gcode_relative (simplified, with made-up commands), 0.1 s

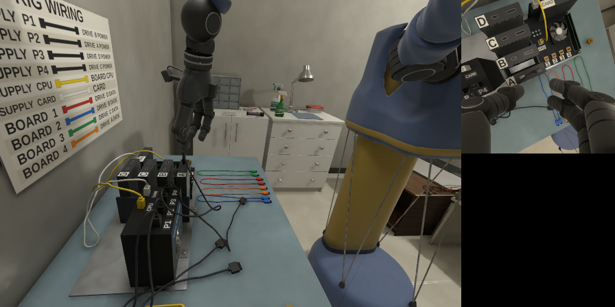R 266 -955 1043, -21 -9 -97, -90 41 15, 37, tips 0 -33 177, 15 27 178, -15 26 178. Base. Camera 787 -902 1231, -91 9 -41, 7 100 7

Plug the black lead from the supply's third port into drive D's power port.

G91 G1 X0.3 Y-1.1 Z0.6 A2.2 B-1.3 C-3.2 S29.2
M100 (thumb) 0.0 3.2 0.0
M100 (middle) 0.0 -1.0 0.0
